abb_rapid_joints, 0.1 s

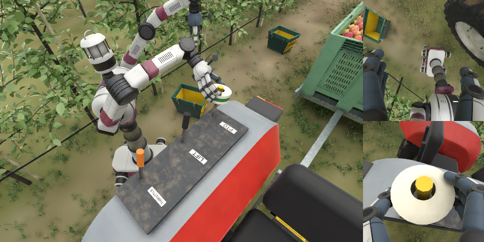R joints 152 13 48 73 93 90 -30, 615 -257 135, 57 -63 -53, -52 -78 35, 94, tips 0 -57 145, 23 42 147, 0 54 146, -23 50 147. L joints 147 1 4 31 -3 -115 91, 535 242 123, 1 0 -100, 0 -100 0, 126, tips 0 76 145, 23 -74 147, 0 -74 147, -23 -74 147. Torso joints 344. Camera 498 -869 692, -6 64 -77, 100 1 -7
T_ROB_R: MoveAbsJ [151.7,13.2,48.0,73.4,93.0,89.7,-30.2], vmax, fine, tool0;
T_ROB_R: g_MoveTo 93.7;
T_ROB_R: Set_thumb [0.0,-57.0,145.2];
T_ROB_R: Set_index [23.0,42.5,146.6];
T_ROB_R: Set_middle [0.0,54.4,146.3];
T_ROB_R: Set_ring [-23.0,50.4,146.6];
T_ROB_L: MoveAbsJ [147.3,1.1,3.9,31.3,-3.3,-115.3,91.2], vmax, fine, tool0;
T_ROB_L: g_MoveTo 126.1;
T_ROB_L: Set_thumb [0.0,75.7,144.9];
T_ROB_L: Set_index [23.0,-74.1,146.5];
T_ROB_L: Set_middle [0.0,-74.1,146.5];
T_ROB_L: Set_ring [-23.0,-74.1,146.5];
Set_torso [343.7];

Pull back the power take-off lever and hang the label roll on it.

T_ROB_R: MoveAbsJ [152.4,17.0,46.9,83.5,91.6,87.6,-22.5], vmax, fine, tool0;
T_ROB_R: g_MoveTo 78.8;
T_ROB_R: Set_thumb [0.0,-36.8,145.5];
T_ROB_R: Set_index [23.0,35.4,145.8];
T_ROB_R: Set_middle [0.0,37.5,146.4];
T_ROB_R: Set_ring [-23.0,35.7,146.3];
T_ROB_L: MoveAbsJ [147.5,1.1,3.9,31.6,-3.3,-115.2,91.2], vmax, fine, tool0;
